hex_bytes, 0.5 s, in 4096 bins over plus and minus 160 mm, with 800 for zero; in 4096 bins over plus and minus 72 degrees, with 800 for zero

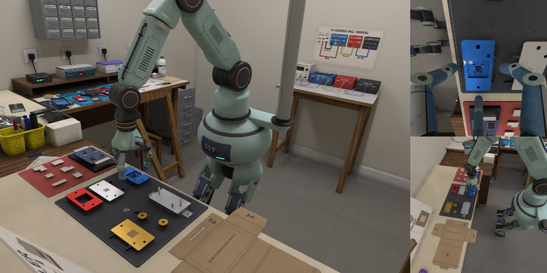R -221 488 786, 0 100 0, -92 0 -40, 86, tips 0 -51 147, 44 26 146, -44 26 146. Base. Camera 514, 2 41 91, 100 -6 0

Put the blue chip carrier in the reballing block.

80581184A800800800638800800800800800800800800800800800800
